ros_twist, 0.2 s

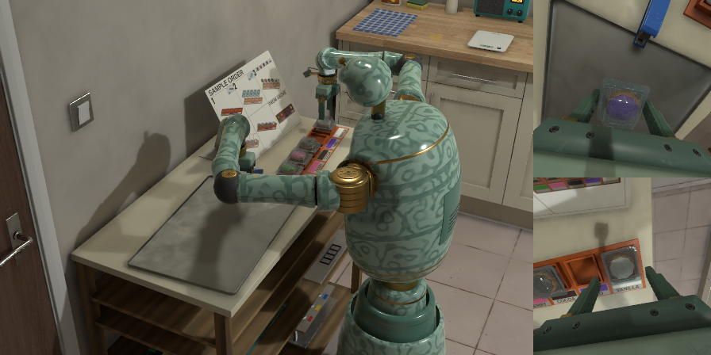R 467 -494 82, 0 0 -100, 7 -100 0, 79. L 524 84 66, 0 -1 -100, -98 -21 0, 74. Base. Camera -431 1733 1275, 39 -76 -53, -89 -45 -1

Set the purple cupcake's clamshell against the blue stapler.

right_twist: {linear: {x: 0.000, y: 0.000, z: 0.000}, angular: {x: 0.00, y: 0.00, z: 0.00}}
right_gripper: {position: 0.079}
left_twist: {linear: {x: 0.020, y: -0.139, z: -0.074}, angular: {x: -0.01, y: 0.01, z: -0.56}}
left_gripper: {position: 0.071}
cmd_vel: {linear: {x: 0.000, y: 0.000}, angular: {z: 0.00}}
